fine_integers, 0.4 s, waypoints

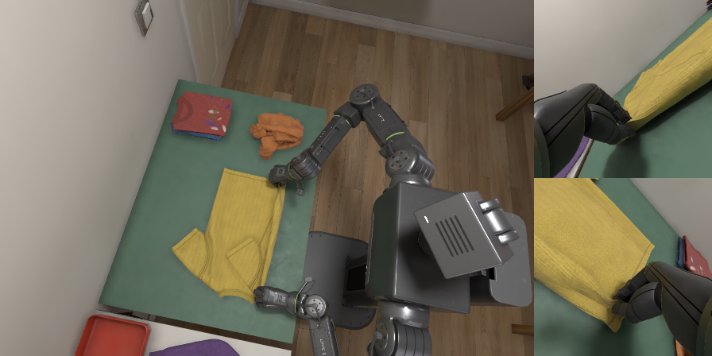R 392 -220 27, -14 0 -99, 99 0 -14, 0, tips 13 32 104, 18 43 106, 4 43 105, -10 40 103, -24 41 92. L 385 159 22, 53 0 -85, -85 0 -53, 0, tips 14 -31 105, 18 -43 106, 7 -44 106, -11 -40 103, -24 -42 92. Base. Camera 428 200 1155, 1 -36 -93, -98 -20 7
39170,-21957,2693,-21498,-21470,1503,0,1251,3179,10418,1803,4332,10588,388,4269,10538,-1049,4027,10251,-2356,4145,9218,38463,15872,2179,-19095,19023,-5449,11,1360,-3077,10479,1837,-4298,10567,653,-4399,10602,-1065,-4007,10278,-2361,-4169,9212,0,0,0

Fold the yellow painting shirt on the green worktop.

39798,-22034,2693,-21582,-21552,1348,3467,1228,1444,10464,1740,6363,10509,291,6224,10531,-1075,6150,10283,-2384,6112,9208,38267,15832,2179,-19196,19107,-5357,3501,1238,-1477,10394,1790,-6357,10448,295,-6313,10439,-1023,-6027,10183,-2461,-6169,9212,-21,82,6
